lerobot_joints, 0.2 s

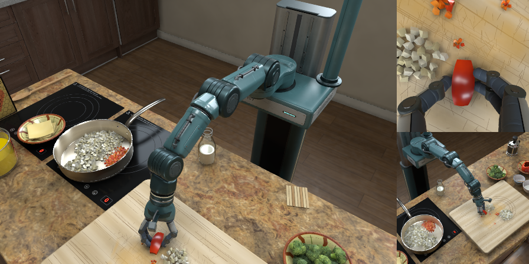R joints -2 2 73 43 9 42 54, 740 34 42, 37 11 -92, 50 -86 10, 25, tips 0 -20 122, 10 19 123, -10 19 123. Torso joints 794. Camera 1023 397 816, -59 -46 -66, -61 79 0
{"j1.pos": -2.1, "j2.pos": 1.6, "j3.pos": 73.3, "j4.pos": 42.7, "j5.pos": 8.9, "j6.pos": 42.4, "j7.pos": 53.9, "grip.pos": 24, "thumb_x.pos": 0.0, "thumb_y.pos": -20.4, "thumb_z.pos": 121.9, "index_x.pos": 9.7, "index_y.pos": 19.1, "index_z.pos": 123.2, "middle_x.pos": -9.7, "middle_y.pos": 19.2, "middle_z.pos": 123.2, "t1.pos": 794.1}

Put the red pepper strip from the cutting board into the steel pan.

{"j1.pos": -2.1, "j2.pos": 1.6, "j3.pos": 73.3, "j4.pos": 42.7, "j5.pos": 8.9, "j6.pos": 42.3, "j7.pos": 53.9, "grip.pos": 9, "thumb_x.pos": 0.0, "thumb_y.pos": -16.5, "thumb_z.pos": 121.0, "index_x.pos": 9.7, "index_y.pos": 15.8, "index_z.pos": 122.7, "middle_x.pos": -9.7, "middle_y.pos": 15.8, "middle_z.pos": 122.7, "t1.pos": 794.1}
